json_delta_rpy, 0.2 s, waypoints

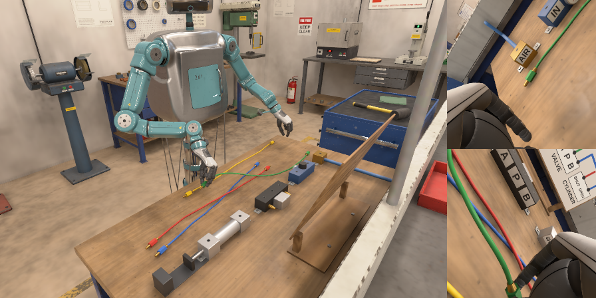R 390 -283 44, 2 -34 -94, 100 -1 3, 4, tips 14 33 124, 16 59 126, 7 45 62. L 389 334 60, 3 20 -98, -100 -2 -3, 2, tips 15 -34 124, 17 -60 126, 7 -44 71. Base. Camera 1094 -918 653, -62 66 -44, 74 68 -2

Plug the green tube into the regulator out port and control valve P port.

{"right": {"position": {"x": -0.4, "y": 4.6, "z": -5.9}, "rotation": {"roll": -9.5, "pitch": -0.4, "yaw": 0.0}, "grip": 0.00, "thumb": {"thumb_x": 1.0, "thumb_y": 11.1, "thumb_z": -3.1}, "index": {"index_x": 2.0, "index_y": -11.3, "index_z": -4.0}, "middle": {"middle_x": 0.0, "middle_y": 0.1, "middle_z": 0.8}}, "left": {"position": {"x": 0.4, "y": 6.3, "z": -0.2}, "rotation": {"roll": 9.9, "pitch": 0.0, "yaw": 0.0}, "grip": 0.21, "thumb": {"thumb_x": 0.2, "thumb_y": 12.6, "thumb_z": -0.4}, "index": {"index_x": -1.4, "index_y": -11.7, "index_z": -0.4}, "middle": {"middle_x": -0.8, "middle_y": -0.2, "middle_z": 2.7}}, "base": {"forward": -0.2, "left": -0.1, "turn_left": 0.0}}
